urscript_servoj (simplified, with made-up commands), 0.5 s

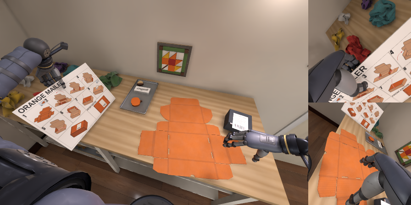R joints 58 70 -74 109 114 -51 -60, 440 -224 152, 2 14 -99, 15 98 14, 96, tips 15 -12 123, 21 106 124, 4 106 125, -13 107 122, -28 104 102. L joints 6 80 7 85 53 -94 72, 422 668 250, -2 -17 -98, -15 -97 17, 33, tips 15 -23 124, 20 -72 125, 4 -70 125, -12 -70 122, -28 -73 109. Torso joints 772. Base. Camera 124 29 663, 63 25 -73, 37 -93 0
right: servoj([1.0210, 1.2251, -1.2966, 1.8967, 1.9922, -0.8852, -1.0518])
right: rq_move(0)
right: set_thumb([0.015, -0.012, 0.123])
right: set_index([0.021, 0.106, 0.124])
right: set_middle([0.004, 0.106, 0.125])
right: set_ring([-0.013, 0.107, 0.122])
right: set_little([-0.028, 0.104, 0.102])
left: servoj([0.1053, 1.3968, 0.1218, 1.4885, 0.9204, -1.6427, 1.2523])
left: rq_move(167)
left: set_thumb([0.015, -0.023, 0.124])
left: set_index([0.020, -0.072, 0.125])
left: set_middle([0.004, -0.070, 0.125])
left: set_ring([-0.012, -0.070, 0.122])
left: set_little([-0.028, -0.073, 0.109])
set_torso([0.772])
set_base([0.000, 0.000, 0.0000])

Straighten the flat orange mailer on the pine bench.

right: servoj([1.0202, 1.2263, -1.2964, 1.8966, 1.9936, -0.8850, -1.0537])
left: servoj([0.2051, 1.4347, 0.0665, 1.4877, 0.9512, -1.6905, 1.2396])
left: rq_move(135)
left: set_thumb([0.015, -0.017, 0.125])
left: set_index([0.021, -0.077, 0.126])
left: set_middle([0.004, -0.077, 0.125])
left: set_ring([-0.012, -0.078, 0.122])
left: set_little([-0.028, -0.079, 0.109])
set_base([0.000, 0.000, 0.0003])
